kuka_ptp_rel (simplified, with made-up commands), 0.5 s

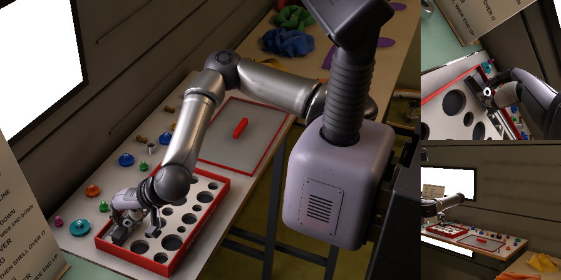R joints 99 6 70 109 49 84 -79, 444 117 51, 14 -13 -98, 98 15 12, 16, tips 12 24 105, 20 53 105, 6 52 105, -9 36 47. Torso joints 808. Base. Camera -87 762 914, 36 -70 -61, -89 -46 0

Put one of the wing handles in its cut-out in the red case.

PTP_REL {A1 -0.45, A2 -0.75, A3 -1.29, A4 -0.85, A5 -0.74, A6 -0.71, A7 -0.82}
GRIP(0.4)
